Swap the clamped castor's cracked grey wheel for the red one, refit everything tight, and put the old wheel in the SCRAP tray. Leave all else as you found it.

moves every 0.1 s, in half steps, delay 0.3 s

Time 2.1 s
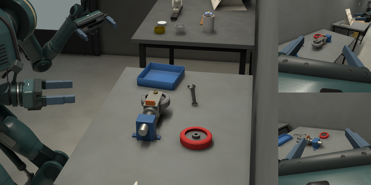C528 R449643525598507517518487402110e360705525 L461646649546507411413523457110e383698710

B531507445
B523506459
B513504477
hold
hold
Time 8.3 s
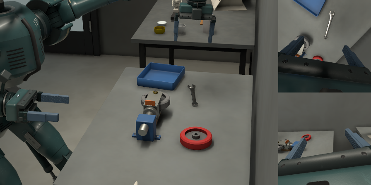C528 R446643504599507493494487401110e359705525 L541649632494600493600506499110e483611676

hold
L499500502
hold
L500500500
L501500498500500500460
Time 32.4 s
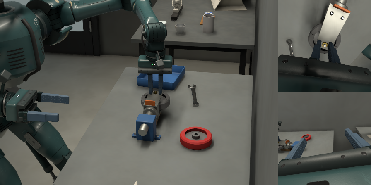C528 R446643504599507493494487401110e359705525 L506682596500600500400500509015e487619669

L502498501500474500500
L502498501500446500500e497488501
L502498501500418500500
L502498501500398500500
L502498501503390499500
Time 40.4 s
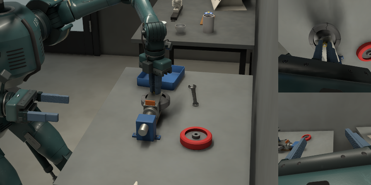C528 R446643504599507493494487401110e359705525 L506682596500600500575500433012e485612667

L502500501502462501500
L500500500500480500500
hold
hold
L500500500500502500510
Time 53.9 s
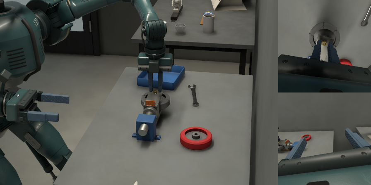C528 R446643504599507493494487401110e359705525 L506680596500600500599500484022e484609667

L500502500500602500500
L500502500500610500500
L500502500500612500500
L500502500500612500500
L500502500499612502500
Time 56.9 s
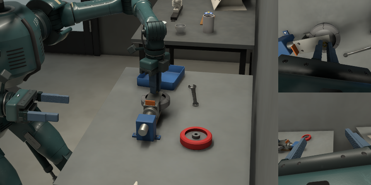C528 R446643504599507493494487401110e359705525 L506681596500600500561500579013e487623669

L502500501500396500500
L502500501503386499500
L502500501503386499500
L502500501500386500500e498488499
L502500501500386500500
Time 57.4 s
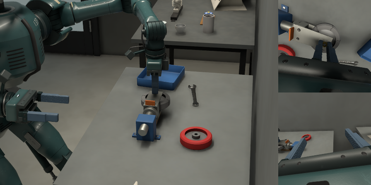C528 R446643504599507493494487401110e359705525 L506681596500600499500501600012e487622669

L502500501503386499500
L502500501503384499500
L501500503502386501500
L501500503502386501500e498488499
L501500503502386501500
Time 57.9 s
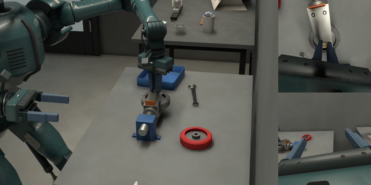C528 R446643504599507493494487401110e359705525 L506681596500600500413500550012e487620669

L501500503503386499500
L499500502502386501500
L499500502502386501500e497486497
L499500502502386501500
L499500502502386501500
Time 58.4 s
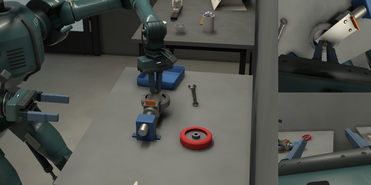C528 R446643504599507493494487401110e359705525 L506681596500600499414500449012e486618669

L499500502502388501500
L499500502502388501500e497486497
L500500500502386501500
L500500500502386501500
L500500500502388501500
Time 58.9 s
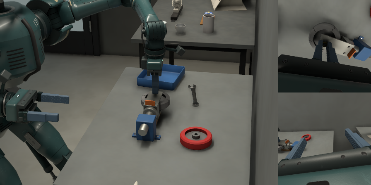C528 R446643504599507493494487401110e359705525 L506681596500600499501499400012e486615668

L500500500502390501500e496484494
L500500500500404500500
L500498500500422500500
L500496500500442500500
L500492500500460500500
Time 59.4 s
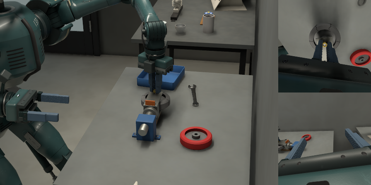C528 R446643504599507493494487401110e359705525 L506681596500600500586500449012e485612667

L500494500500480500500
hold
hold
L500490500
L501480503
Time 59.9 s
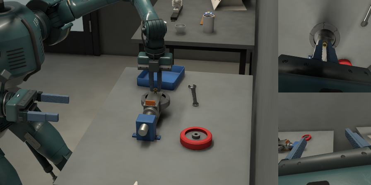C528 R446643504599507493494487401110e359705525 L506680596500600499599500486012e484609667

L510472513500508500500
L517470527500516500500
L526478541500526500500
L534488553500532500500
L538496560500536500500
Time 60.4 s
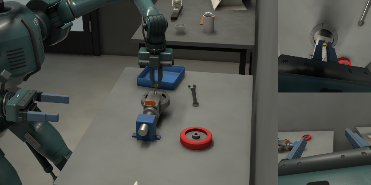C528 R446643504599507493494487401110e359705525 L507676598500600499598500481012e484608668

L536502559500536500500
L536506559500536500500e491508535
L536508559501536498500
L536508559501536498500
L536510559500536500500
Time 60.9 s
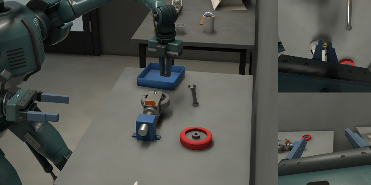C528 R446643504599507493494487401110e359705525 L516673613499600499588500453012e482611679

L538512558500536500500
L538514558500538500500
L536516559500538500500
L536518559500536500500
L536518559501536498500
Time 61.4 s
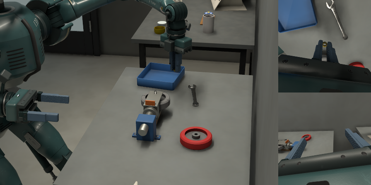C528 R446643504599507493494487401110e359705525 L526676629500600499568500426012e480614687

L536520559501536498500
L536522559500536500500
L538524558500536500500
L538526558500538500500
L536528559501538498500e501510503
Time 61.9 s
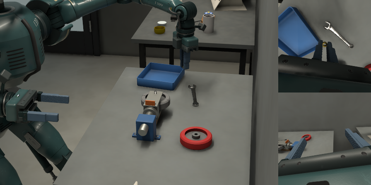C528 R446643504599507493494487401110e359705525 L536681644500600500539500408012e479619693

L536534559501536498500
L537540557500534500500
L532554548500530500500
L522558535498524499500
L511550520501514498500
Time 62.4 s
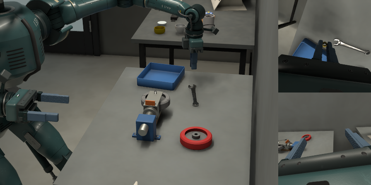C528 R446643504599507493494487401110e359705525 L546689660500600500507500400012e479623694

L504536506
L500526500
L500518500
L500510500
hold
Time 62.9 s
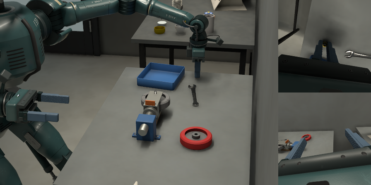C528 R446643504599507493494487401110e359705525 L550702666500600500492500400012e481630691

hold
L500504500
L499500502500500500510
hold
L500498500
hold
L500496500
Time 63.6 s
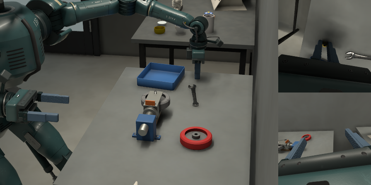C528 R446643504599507493494487401110e359705525 L550703667500600500492500400019e481630691

L500486500
L500472500
L498452490500500496500
L494438482498502488500
L490436467496502479500
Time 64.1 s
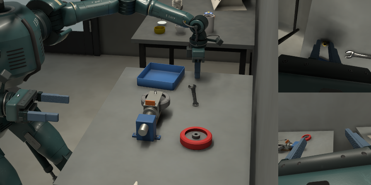C528 R446643504599507493494487401110e359705525 L550700667500600500492500400022e481630692

L486442457495504472500
L483452449495504470500
L483462449495504470500e475488533
L483470449494504467500e477490529
L482474451494504467500
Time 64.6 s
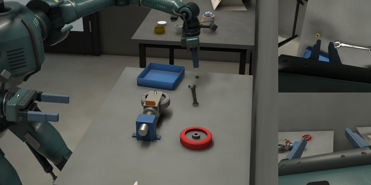C528 R446643504599507493494487401110e359705525 L547685659518598497490499401022e476624700

L482478451496504468500
L484478452496504468500
L484480452495504470500
L484482456497504472500
L486488466499502478500
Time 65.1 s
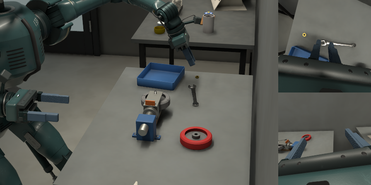C528 R446643504599507493494487401110e359705525 L543677646546588493486499401022e470622707

L490492476498502484500
L497498488
hold
hold
hold
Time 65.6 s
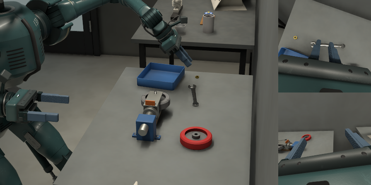C528 R446643504599507493494487401110e359705525 L539674636563577489484500401022e469623708

hold
L500500500
R502500501
R507500505503498499500
R515498511507494499500
R524496519513490501500
R536494528516488503500
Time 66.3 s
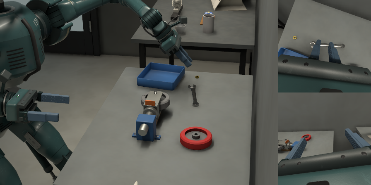C528 R446643504599507493494487401110e359705525 L539674636563577489483500401022e469623708

R546490539519484502500
R555488550523480503500
R561484561524476504500
R566480574525474508500
R569478588525472513500e578468481
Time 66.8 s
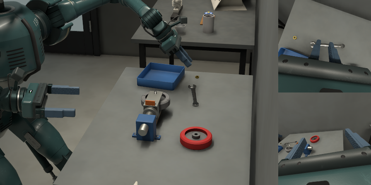C528 R455642511600508505505501400110e367704523 L539674636563577489484500401022e469623708

R566478600522472516500e580460480
R562478609517472520500e583454483
R559480616513472525500e587444485
R552484622509474530500e586434487
R543492623503480534500e582426487
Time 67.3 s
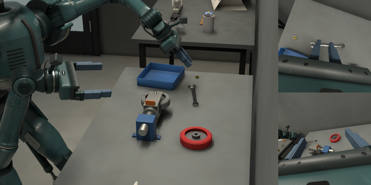C528 R473636534594515532528524407110e387697519 L539674636563577489484500401022e469623708

R537500618497486533500e576418489
R530508608491492535500e572414494
R525516593485498535500e566410498
R521522578480506533500e558406501
R519526558477514529500e549406503
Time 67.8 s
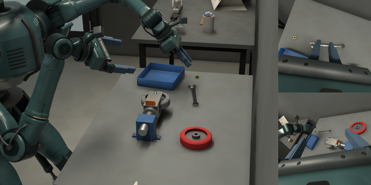C528 R486634566578539548534537414110e409679516 L539674636563577489484500401022e469623708

R520528541476520525500e541408506
R519526521476524520500e532412507
R519522506474526515500e525416508
R518516494476528510500e517422507
R517512486478528506500e514432513
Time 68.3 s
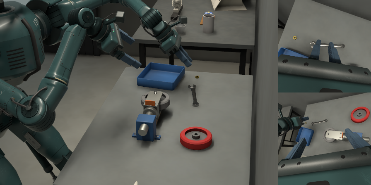C528 R492640583568567529515526405110e424654517 L539674636563577489484500401022e469623708

R516508478481528503500e511440511
R514504478482524501500e505448509
R511498479486520498500e503460508
R508498482490516498500e500470504
R505498487494510499500e499478502
